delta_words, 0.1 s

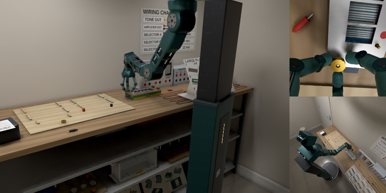R -107 443 1610, 0 100 0, 21 0 -98, 27, tips 0 -20 153, 20 12 152, -20 12 152. Base. Camera 503, 1 29 96, 100 -2 0

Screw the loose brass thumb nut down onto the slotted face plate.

R left 1 down 1 near 1 cw 24 close 27t500517491i477487487m523487488 B500500500
